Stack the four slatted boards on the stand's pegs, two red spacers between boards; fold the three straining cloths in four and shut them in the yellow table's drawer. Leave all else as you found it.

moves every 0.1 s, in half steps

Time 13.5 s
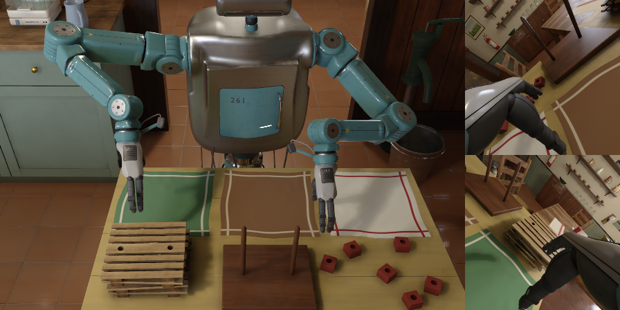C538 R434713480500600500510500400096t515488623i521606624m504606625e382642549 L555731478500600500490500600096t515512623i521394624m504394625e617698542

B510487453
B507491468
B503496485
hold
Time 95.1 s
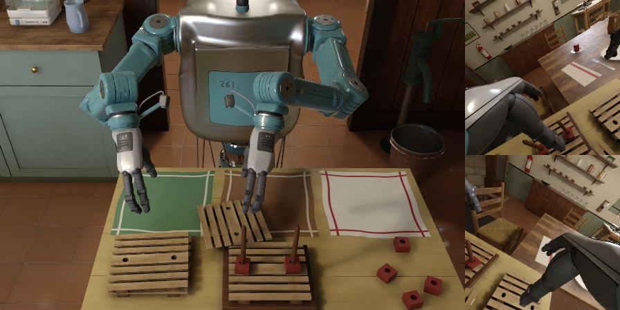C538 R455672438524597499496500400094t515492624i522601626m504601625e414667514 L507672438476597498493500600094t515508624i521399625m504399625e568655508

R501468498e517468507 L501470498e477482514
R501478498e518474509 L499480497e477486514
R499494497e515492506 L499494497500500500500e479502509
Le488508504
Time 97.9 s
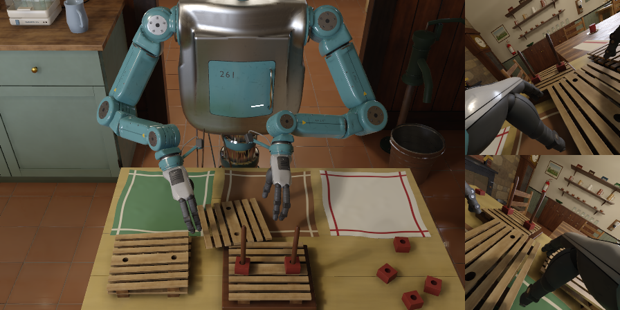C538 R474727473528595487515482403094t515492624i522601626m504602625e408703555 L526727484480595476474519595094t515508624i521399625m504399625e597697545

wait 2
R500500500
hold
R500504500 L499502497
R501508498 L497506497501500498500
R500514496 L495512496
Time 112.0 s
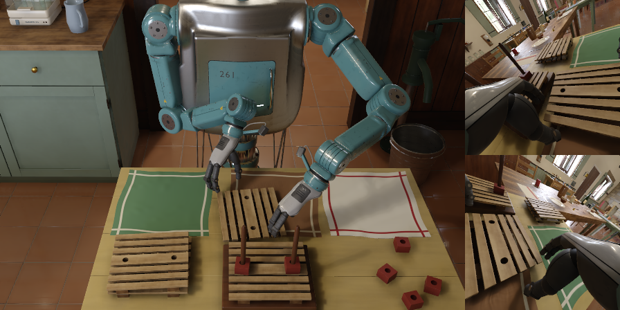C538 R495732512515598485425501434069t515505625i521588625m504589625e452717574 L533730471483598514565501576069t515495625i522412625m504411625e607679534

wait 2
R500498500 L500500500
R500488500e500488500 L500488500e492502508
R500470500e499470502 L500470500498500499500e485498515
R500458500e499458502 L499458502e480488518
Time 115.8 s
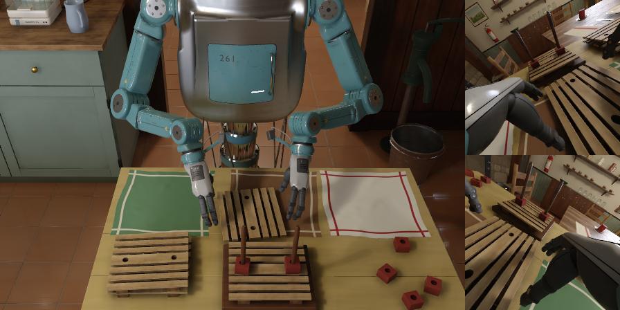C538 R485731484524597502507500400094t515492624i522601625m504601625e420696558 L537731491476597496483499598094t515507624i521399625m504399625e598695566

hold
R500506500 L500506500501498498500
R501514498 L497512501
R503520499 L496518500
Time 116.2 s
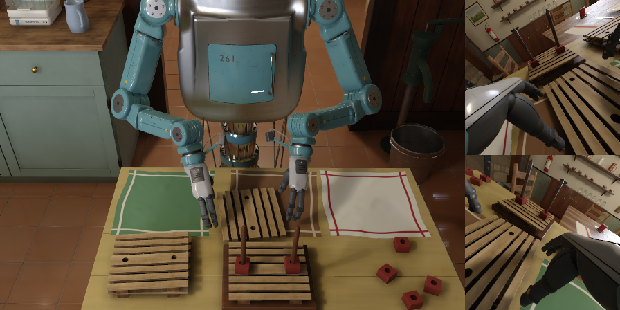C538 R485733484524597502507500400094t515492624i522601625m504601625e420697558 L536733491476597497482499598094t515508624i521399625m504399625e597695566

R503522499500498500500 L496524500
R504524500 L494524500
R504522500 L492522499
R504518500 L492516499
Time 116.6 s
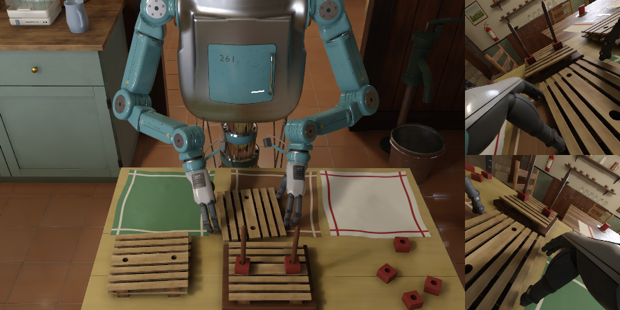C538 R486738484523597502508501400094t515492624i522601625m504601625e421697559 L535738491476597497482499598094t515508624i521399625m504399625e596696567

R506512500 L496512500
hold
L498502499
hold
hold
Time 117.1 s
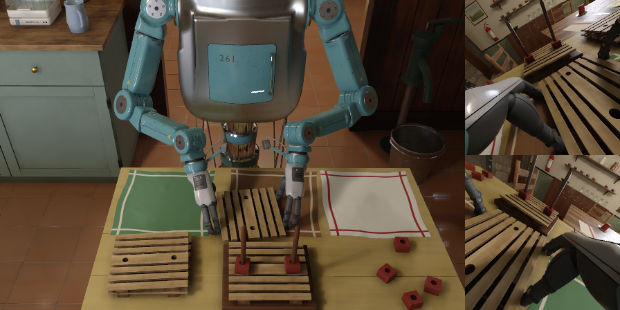C538 R487739484524597502508500400094t515492624i522601625m504601625e422698559 L535739491476597497482499598094t515508624i521399625m504399625e595697567

Rt501500500
hold
L498498499
hold
hold
Li501499500
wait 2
R502500501 L496498498
R506500502i500501500 L494498498
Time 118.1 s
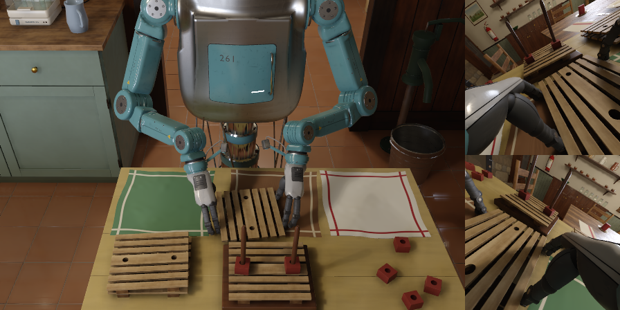C538 R487739484523597502508500400094t514492624i521601625m504601625e422698559 L534738490476597497482499598094t514507624i521398625m504399625e595697567

R508500501t502500500 L492500499t502501499i500501500
R510498502 L492500499
L491500501499500502500
R508500501 Li502500500
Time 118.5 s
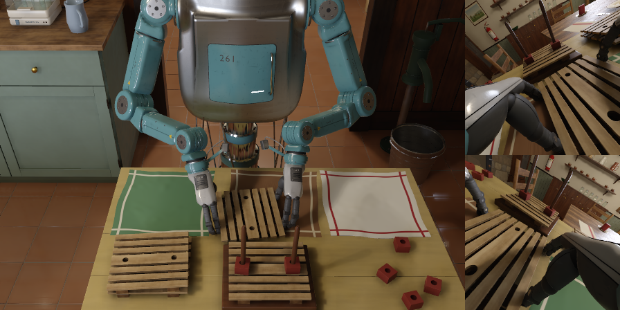C538 R488739484523597502508500400094t513492624i520601625m504601625e422698559 L533738490476597496481499598094t512508623i519399625m504399625e594697567

R510500502t505500501 L491500501t505500501i503500500
Lt506500501
Rt506500501i503500501 Lt507500501
R510500502t507500501 L491500501i504501501
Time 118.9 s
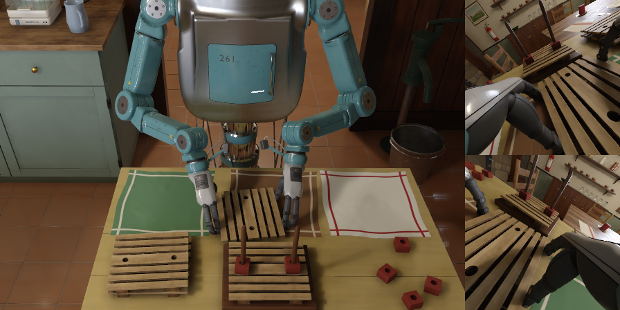C538 R488739484523597502507500400094t512492624i519601625m504601625e423698559 L533738490477597496481499598094t512508624i519398625m504399625e594697567

Rt508500501i504500501 Lt508500501
Rt509500500 Lt509500501i505501501
Ri505500500 L489500500
Rt505502501i503500500m500499500 Lt507500501i504499500
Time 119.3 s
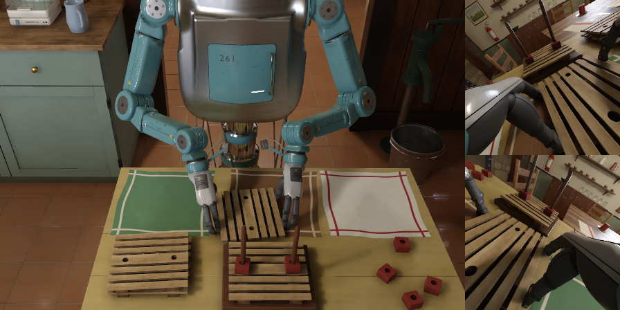C538 R488739484523597502507500400094t513492624i519600626m504601625e423698559 L533738490477597496481499598094t512508624i520399626m504399625e594697567

Rt503507502i502498500m500498500 L489500500t504495501i501501500m500502500
Rt503510502i501496501m500496500 Lt503491502i501504501m500503500
R510498502 L491498501t503490502i501505501m500503500
R509496504m500499500 L493496501t504493502
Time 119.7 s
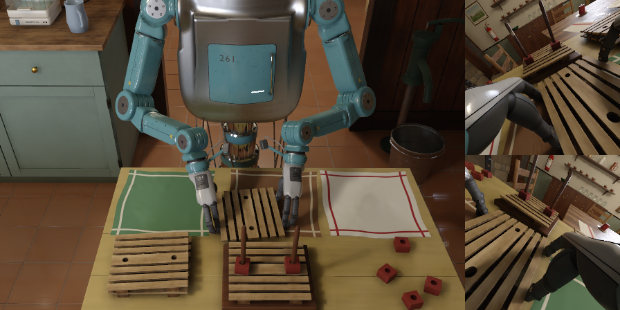C538 R488739484523597502507500400082t511500625i518597627m504597625e423698559 L533738490476597496481499598086t510502625i518400626m504402625e593697567

R511492505t504501500i503500500m500501500 L493492501t505498501i503503501m500499500
R510488506t504498500i503502499m500502500 L490488502t505501500i503500500
R510486506t504496500i503503499 L490486502t505503500
R510488506t504496500i503504499m500502500 L491488505t505503500i503499500m500499500
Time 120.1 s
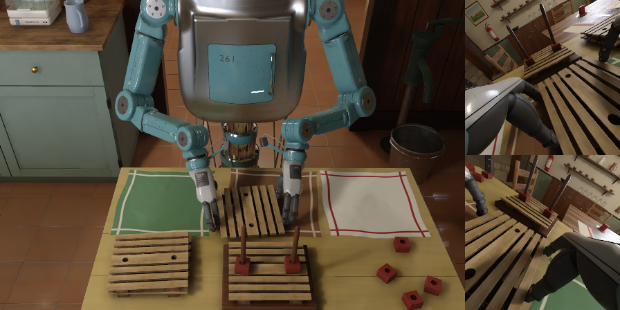C538 R488737485523597502507500400084t511499625i518595627m504599625e423698559 L533736491477597496481499598087t509502625i518401626m504401625e593697567

R511492509t504496500 L491492507499500502500t506503500
R510494506501494498500 L490496509499498502500t506503500m500499500
R510496506501492498500 L488496512499496502500
R510496506501492498500t505501500i504502499m500499500 L489498515499496502500t506503500
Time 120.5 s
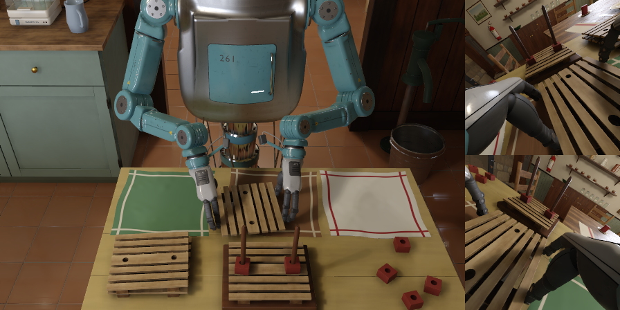C538 R488736486522597503509501400086t510497625i517595627m504600625e422698559 L533735493477597495478499598088t509504625i518401626m504400625e593698568

R512498507502490496500t505503501i503501500m500498500 L489498515499494502500i503498500
R513498505500488496500t505503501 L489498517501492503500m500499500
R511496505499488497500t505501500i503502499 L487498516499492502500
R512496503501488498500t505499500i504503499m500501500 L488496514500492500500t506501500i503500500m501500500
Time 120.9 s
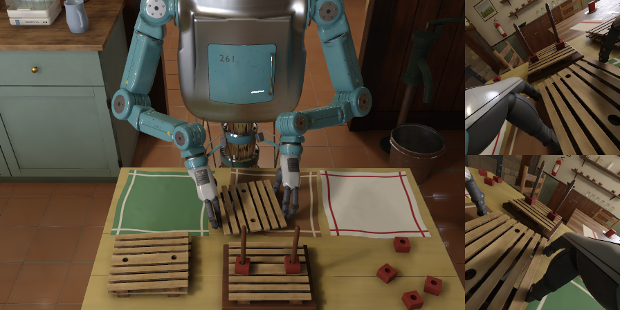C538 R488736486522597504516500401083t510499625i517596627m504599625e420697558 L532735496477597494471499596089t509504625i517401626m504399625e592699571

R513496501501488498500t505497500 L488498512499492502500t506497501i503502500m500502500
R513498499501486498500t505497500i504504499 L487498510499492502500t506496501i503502501
R513500499502486496500t505497500m500501500 L486498512499490502500t506498501i503501500m500501500
R513500499502486496500t505497500i504505499 L486498512499488502500t506501500i504500500
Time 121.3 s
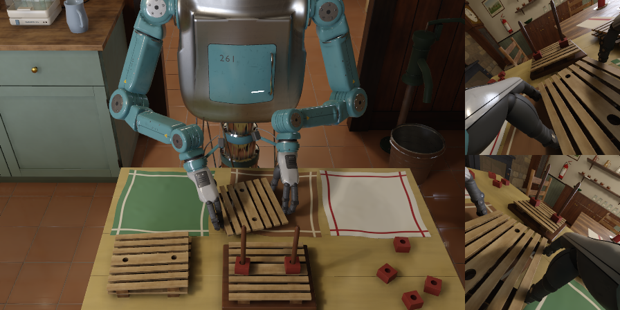C538 R489736485522597506524501403086t510497625i517596627m504600625e419695556 L532735499478597492464499593086t509502625i517402626m504401625e589701573

R514496497499484497500m500501500 L486498512499488502500t506502500i504500500m500499500
R515496495499484497500i504504499 L486498512499488502500t506502500
R515500495502484496500t505501500i504502499m500499500 L486498512499488502500i504497499
R517500496502484496500t505503501i504500500m500498500 L485498509499488502500t506502500
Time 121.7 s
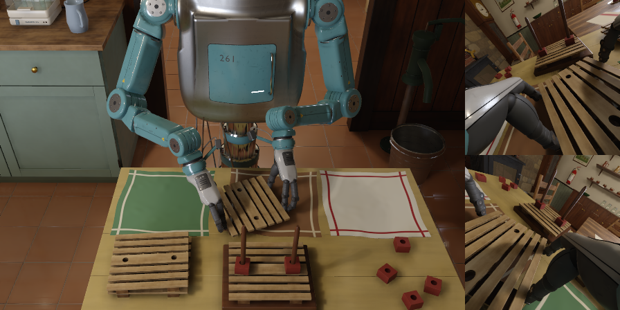C538 R490736483521597509534501406085t510498625i517595627m504600625e418694553 L531735501479597489454500589088t509504624i517403626m504400625e585702575

R515498495501484498500t505504501 L485498509501488503500i504496499m500499500
R517496496501482498500t506501501i504502499 L487500510501488503500
R517496496501482498500t506499500i504504499m500501500 L485498509499488502500
R518498494499482497500t506498500 L486498507499488502500
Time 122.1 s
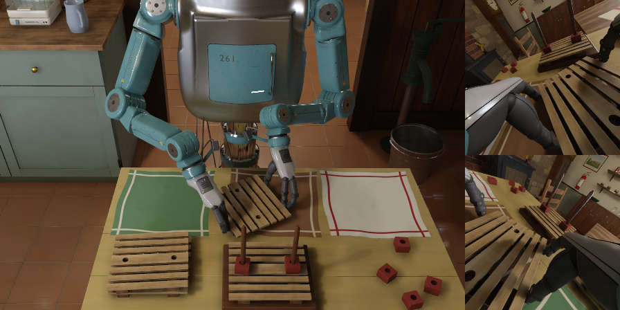C538 R491735481520597511543501410084t510498625i517594627m504599625e418691549 L530735503480597488446499584089t509505624i517403626m504399625e580704577

R517500496500484496500t505498500i504505499 L486498507499488502500t506502500
R519500495502482496500t505497500m500501500 L484498507499486502500
R519498495501480498500i504505499 L484500508499484502500
R519498495501480498500i504505499m500501500 L484500508499484502500
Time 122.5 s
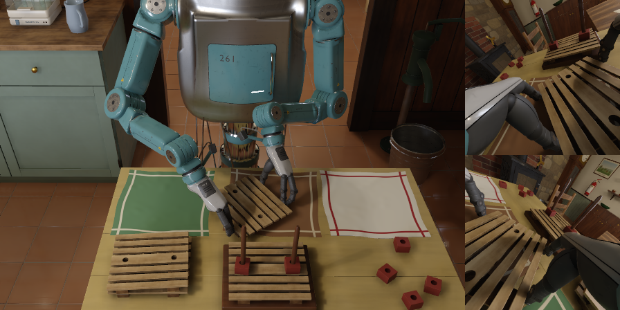C538 R492735478518597513555501416086t509497625i517596627m504600625e419689545 L528735506482597485435499576089t509505624i517403626m504399625e575705579

R521502496502480496500 L484498508500484500500
R521500496502480496500t506498500i504504499 L484498507500484500500
R521500496501480498500t506499500i504503499 L485500505499486502500
R520500498501482498500m500499500 L486500503497488501500
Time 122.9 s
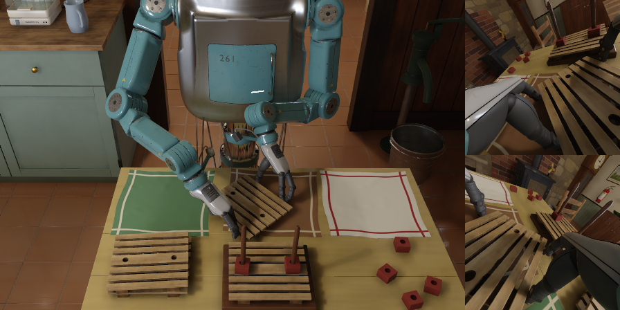C538 R494736476517597516565501424086t509497625i517595627m504601625e422687540 L526735508484597483426499567089t510505624i517402626m504399625e569706580

R520500499501484498500 L486500503497488501500
R516502502501488498500t506498500 L486500503499490502500
R514502503501490498500t506497500i504505499m500501500 L489500500499494502500
R512504507 L491502496499498502500
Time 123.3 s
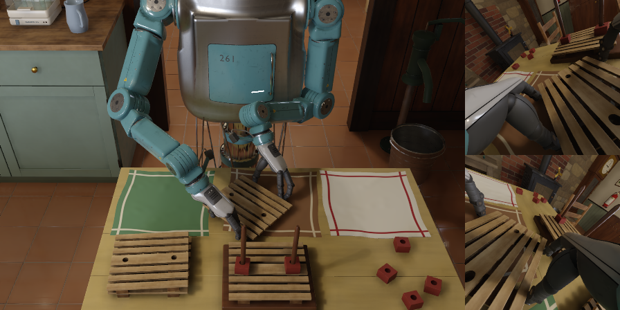C538 R496736475516597516570501429086t509497624i517595627m504600625e424685538 L525736509485597482421499562089t510505624i517402626m504399625e565706581

R510506508 L493506495
R510510508t506497500 L495506496
R510510508 L495508496
R510510508i504505499 L495506496
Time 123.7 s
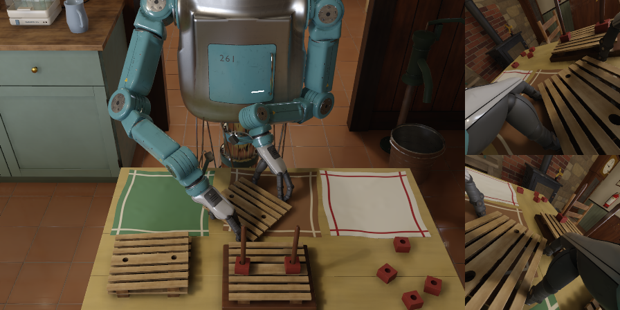C538 R496738475515597517571501429087t509496624i517596627m504601625e424685538 L525738509485597482421499561089t510505624i517402626m504399625e565706582

L495504496
R510504508
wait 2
Rt506497500
hold
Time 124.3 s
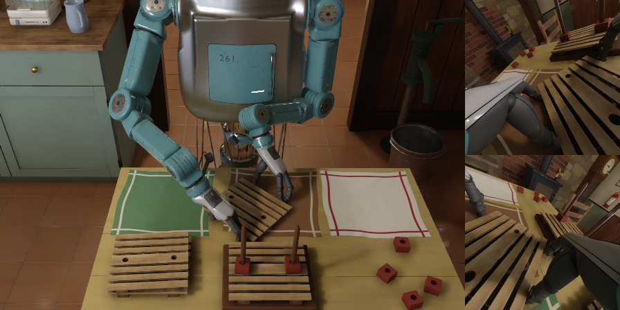C538 R496738475516597516571501429088t509496624i518598626m504601625e425686538 L525738509485597482421499561089t510505624i517402626m504399625e565706582

R508504506503496497500 L495500496
R503504503 L497502501
R497504501 L498504504497502501500
R493504497503496499500 L501504507
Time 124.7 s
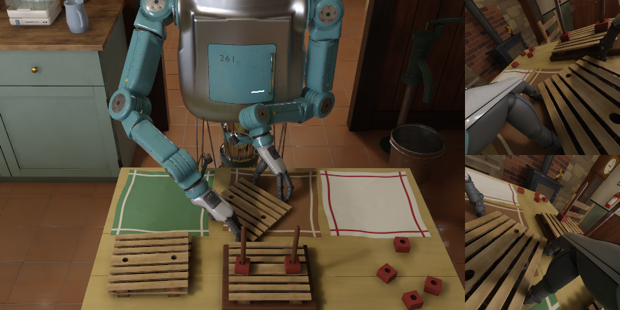C538 R495739475516597518572501430090t511495625i519600626m504601625e425685538 L525739510485597481421500561090t512505624i518402626m504399625e566706583

R492496494t504499500i502500500 L502494510
R492480494501500498500 L504482506499502502500
R493468495 L505472504
R492466499500504500500t500498500i500501500 L508466501500504500500t500501500
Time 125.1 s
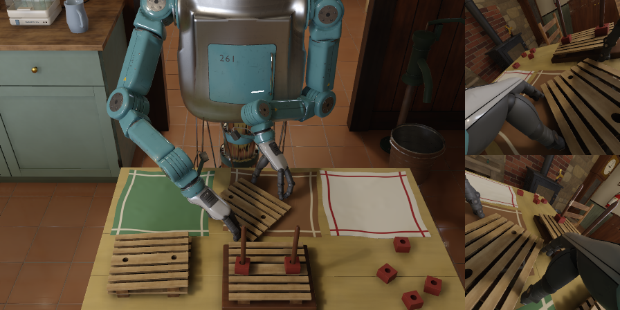C538 R494735474517597519572500431091t515494625i521600626m504601625e423684537 L526735511484597481422499562091t515506624i521403627m504399625e567706584

R486470503500512500500t500499500i500500499m500499500 L512468496500510500500t500499500
R481476509500520500500 L519476491501518498500t500495501m500501500
R478482517500526500500t500503500i500497500m500497500 L524482484501526498500t500497500i500495499m500502500
R476486522502532501500t500507501i500497501m500497500 L526486478500534500500i500498499m500503500e560490481
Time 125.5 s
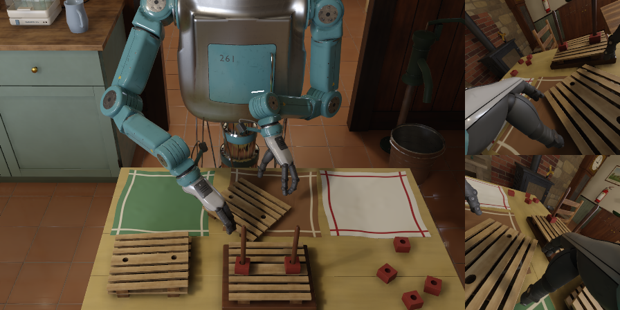C538 R491730475519597517564500423091t515493625i521599625m504600625e417685540 L529730510483597482428500570088t515504625i521403627m504400625e572706582

R477490525502536501500t500501500i500498500m500498500 L524490473500536500500t500499500m500504500e565486479
R480494527500536500500t500501500 L520494472500536500500i500503499e558486481
R484498528500536500500t500508501i500495500m500497500 L516496472499534502500t500497500i500503499m500504500e553484483
R488500530502534501500t500500499i500499500m500498500 L513496473499532502500i500503500
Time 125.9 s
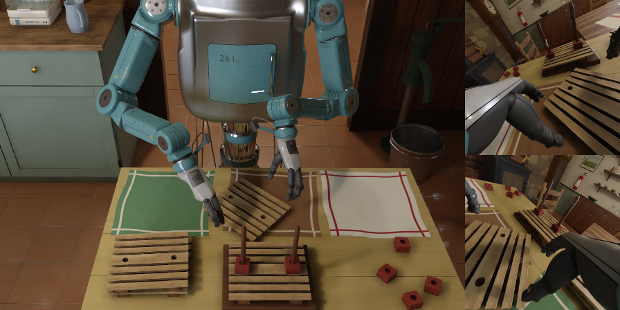C538 R486728481523597511539501408083t515498625i521596626m504597625e413689549 L534728503478597488452500588084t515502625i521404625m504404625e585703578

R490500528502532501500t500501499i500496500m500495500 L510498472500532500500t500498500i500502500m500501500
R491500531500532500500t500500499 L509500469500534500500t500492501i500506501m500503500
R493500534500534500500t500504500i500497500m500495500 L509502467500534500500t500498500i500502500m500502500
R494500534499534502500t500508501i500497500m500498500 L508500464500532500500t500499500m500501500
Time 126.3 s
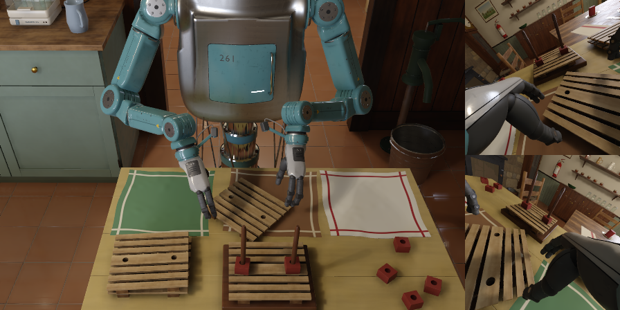C538 R484728487525597505514501401076t515501624i521592626m504592625e413693557 L535728497476597494476500597074t515497625i521408626m504407625e594698572

R494500534501534503500t501515501i500492501m500495500 L506500464500532500500t500492500i500505500m500503500
R494500534502534501500t500499500i500501500m500499500 L506500466499534502500t500500499i500501500m500502500
R496502535500534500500t500503500i500498500m500497500 L506500466499534502500t500499500i500501500
R497502533499532502500t500495499i500502499m500499500 L505498467500532500500t500493500i500505500m500504500
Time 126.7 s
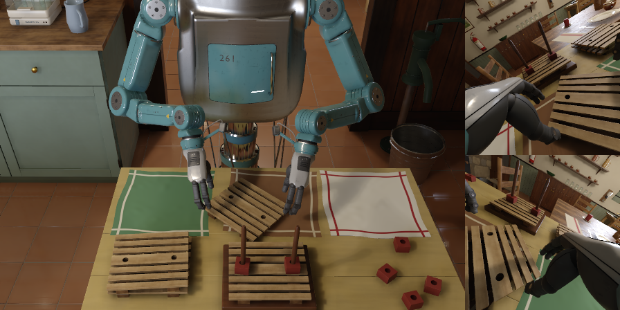C538 R482728495525597498488501401067t515507625i521589626m504589625e417698566 L537728489475597501501500600071t515495624i521409626m504409625e600693565

R500500532501532503500t500501500m500498500 L500500468500532500500t500501500i500500499m500502500
R502502531502534501500t500497499m500501500e530516521 L498500469498532499500t500498500i500500499
R505504530502534501500m500501500 L495502470498532499500t500504500i500499500
R509504530501532503500 L493504471498532499500
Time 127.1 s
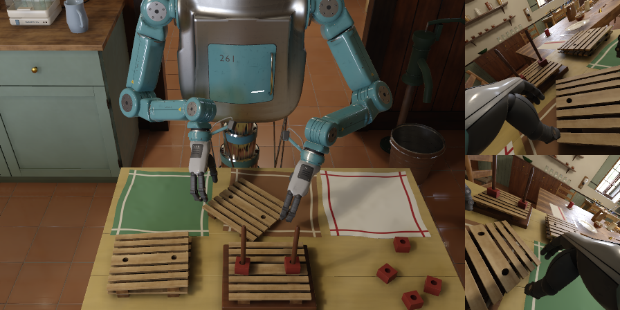C538 R482728501524597493463502407068t515506624i521589625m504589625e424702571 L536728483477597506525500597067t515493625i521411625m504411625e602688558

R514506529503532503500t500499500 L488506471498532499500
R518508529503532503500 L484508472499532497500
R521510528501530503500 L481508473499530497500
R522510526501530503500 L478508474498530499500
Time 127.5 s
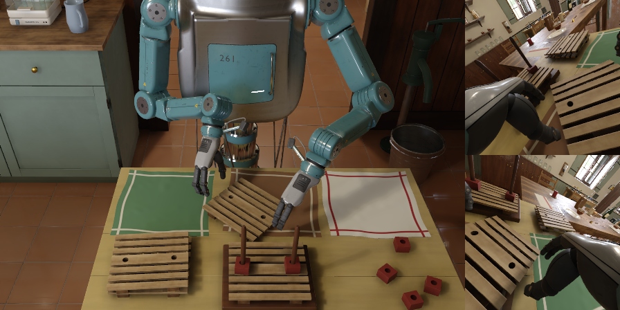C538 R486730508520597489442502418069t515505624i521589625m504589625e435705576 L533730477480598510547500588068t515495625i521412626m504411625e600685549

R519508523501526503500 L481508479498526499500
R515506517501520503500 L485506483498518499500
R510504508501512503500 L491504490499510497500
hold
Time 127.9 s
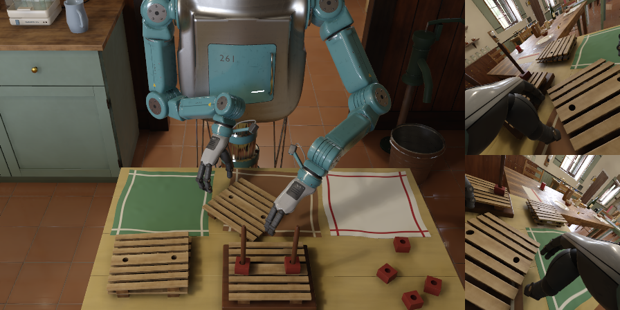C538 R489731511516598487430502429069t515505624i521589625m504589625e443706578 L530731473483598512560501580068t515495625i521412626m504411625e596683544

R500500500
hold
hold
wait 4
R500506500 L501506503
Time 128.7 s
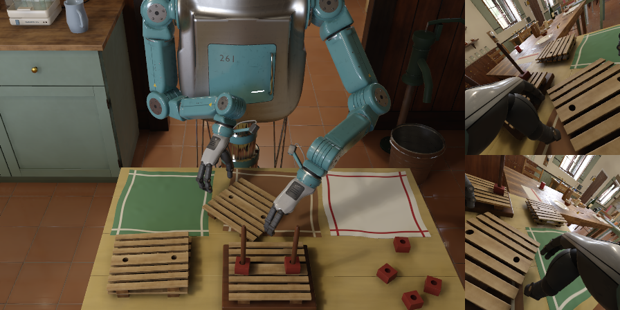C538 R489731511516598487430502429069t515505624i521589625m504589625e443706578 L530731473483598512560501580068t515495625i521412626m504411625e596683544

R500512500 L500514504502502501500
R498518499499502502500 L500520506
R498524499 L499524508
R501526498498502499500e493500501 L499524508
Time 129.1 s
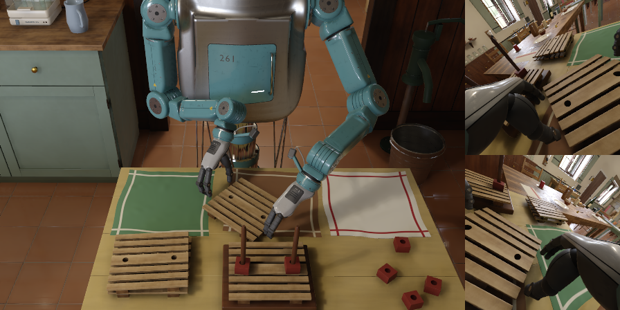C538 R489735511515598486429501429069t515505624i521589625m504589625e443706579 L530735474483598513561500580068t515495625i521412626m504411625e596684545

R501522498 L499522508
R502516496 L498518506
R503512497 L497512503
R503506497 L497506503
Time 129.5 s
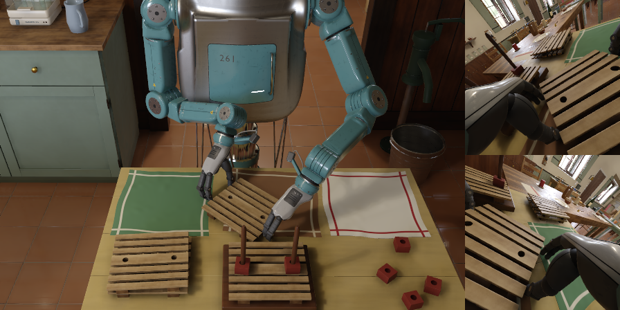C538 R489739510515598485429501430069t515505624i521589625m504589625e442706579 L529739476483598513561500580068t515495625i521412626m504411625e595685546

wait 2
Lt500501499i501500500
hold
R503502497 L495500502
R507502494 L494500504
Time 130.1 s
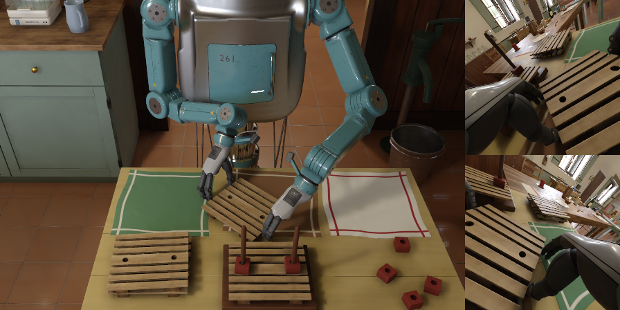C538 R490739510515598485429500430069t513505624i521589625m504589625e443706579 L529739476483598513560500580069t514495624i521411625m504411625e595686546

R507500494t502500500 L493500506t501501500
R507500494500500500500i501500500 L492500508
R507500494t504500500
R507500494t506500500 L491500507t503501501
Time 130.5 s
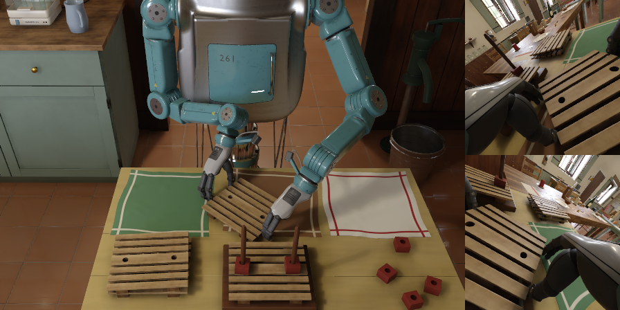C538 R490739510514598486429500430070t512505624i520589625m504589625e444706578 L529739476483598512560500580069t513495624i520411625m504411625e595686546

R507500494i502499500 Lt504501501
Rt507500501 Lt505501501i503501500
R507500494t508500501i503499501 L491502507t506501500
Rt509500501
Lt507501500i504501500
Rt510501501i503499500
Rt505503501i502500500m500499501 Lt508502500
R509500493t504508500i501497500m500497500 Li504501500
Rt504513500i501493500m500496500 Lt508501500i504501500
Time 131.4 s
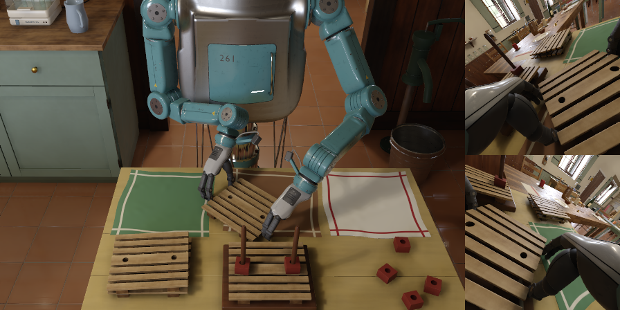C538 R490739510514598486429500430068t511506625i519590626m504588625e444706578 L529739476484598512560500580069t513495624i520411625m504411625e595686546

R507500494t505515499i501491500m500495499 Lt508501500
R507498494t504509500i502492500m500494500 L488498508
R509496495t505505500m500494500 L488496508t508501501i504500501
R509492495t505502500 L490494509502500501500
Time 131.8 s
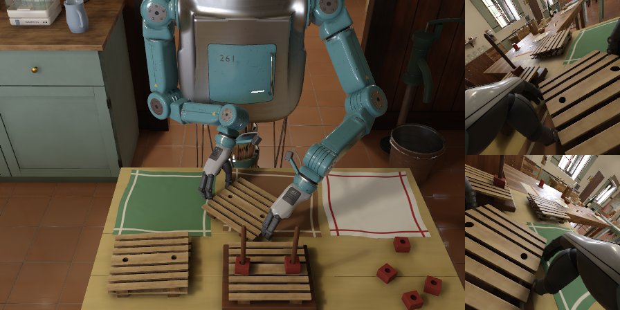C538 R490739509514598486428500430053t510516624i518586625m504582625e444706578 L529739476484598512560500580069t514496624i521412625m504411625e595686546

R509488495t505501500m500497500 L490490509
R507484494499496497500t505500500 L490488509501500503500t508500500
R506484492499494497500t505500500i503495500 L490490509501498503500t503498500i501501500m500501500
R506486490498492499500t505499500 L492492510501496503500t501492500i500504500m500503500
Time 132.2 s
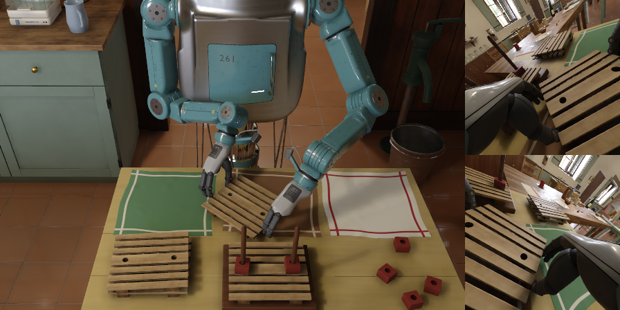C538 R490737509514598486429501430052t510515624i518585625m504579625e444706578 L529737477484598512559500581069t515496625i522412626m504411625e596685547

R505488487498490499500t505491501i503502500m500509500 L494494510501494503500t501486500i499508500m500505500
R503492486499488497500 L495494511502492501500t503489500m500503500
R502494484499486497500 L497496514502490501500t502496500i502504500m500501500
R503492482498484499500t504503500i502497500m500494500 L498498514501488503500t503502500i502500500m500498500
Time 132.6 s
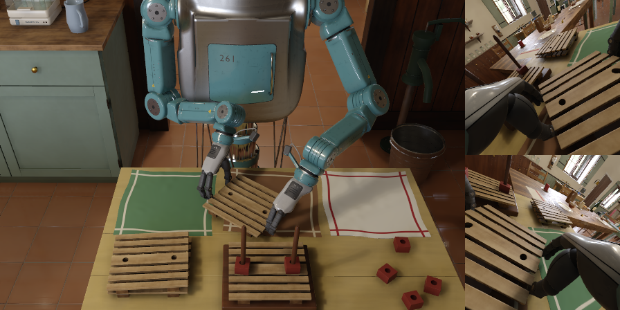C538 R489736507515598487434500425062t510509624i519585625m504588625e441706576 L530735478483598511552499585056t512486624i518415626m504415625e597686549

R502492479498482499500 L499496517499486502500t503504500i503499500
R503494477499480497500 L498496516500486500500t504505500i503499500m500498500
R503494477499480497500t505494500i503503500m500506500 L498496514502486501500t504505500i503498500m500498500
R506494481499482497500 L496498516501486503500t504505500
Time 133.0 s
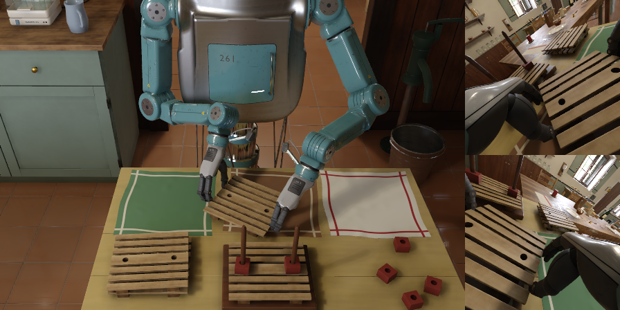C538 R488735504517598489444500417058t510511624i518586625m504582625e437705574 L532735480482598509542499591060t511488624i518414625m504413625e598688552

R506492481499482497500t505502500i503497500m500499500 L498496516501486503500t504505500
R506492481499482497500m500494500 L496496516501488503500
R508490482498484499500 L495496511501490503500i503499500
R511492485498486499500t505499501i503502501m500501500 L495496513501490503500t504503501i503499500
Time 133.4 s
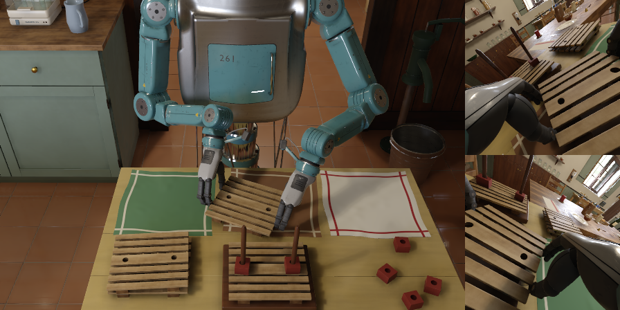C538 R487734500518598491454500411058t510511624i518586625m504581625e434704571 L534734481481598507531499595064t511491624i518412625m504412625e599689556

R511492483499484497500t505495501m500508500 L495494513499490502500m500499500
R511492483499484497500t505503500i503495500m500499500 L495494513499490502500t504503500
R511492483499484497500t505503500 L495494513502490501500
R511494483499484497500i503495500 L494494510501490503500
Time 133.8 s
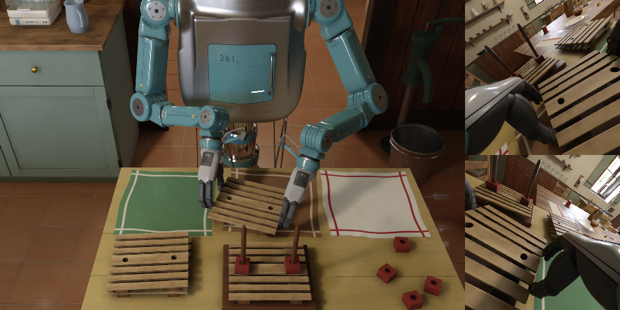C538 R488733497519598493462500407059t510511624i518586625m504582625e431703568 L535733483481598505522499598065t511492624i518412625m504411625e599691558

R512492486499486497500 L493496512501490503500
R514492486499486497500t505495501i503503500m500508500 L493494512499490502500
R515492485499484497500t505502501i503496500m500499500 L494494508499492502500
R515492485499486497500 L494494508501492503500
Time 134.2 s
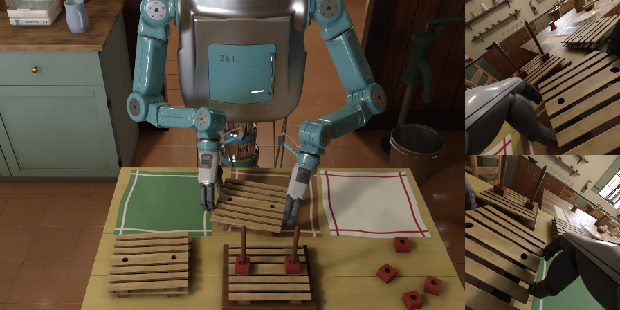C538 R488733495519598494470500405061t510510624i518587625m504584625e430702566 L537732484480598503514500599065t511492624i518412625m504411625e599692561

R515492485501486498500 L492494510501492503500
R514492486501486498500 L492494510499492502500
R516492487499488497500 L491492505499494502500
R516490487499488497500 L491494505501494503500
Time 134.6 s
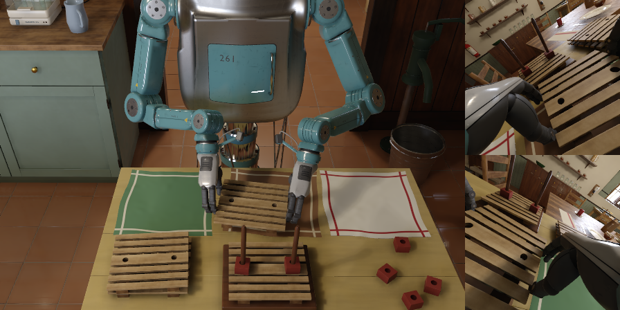C538 R489731491520598496478501402057t510511624i518586625m504580625e429701562 L538731485480598501505500600065t511492624i518412625m504411625e599693563

R517492485499488497500 L492494503501494503500
R517492485499488497500m500501500 L493492501499496502500
R518492488499490497500 L493492501499496502500
R519490486498490499500 L493494501501496503500
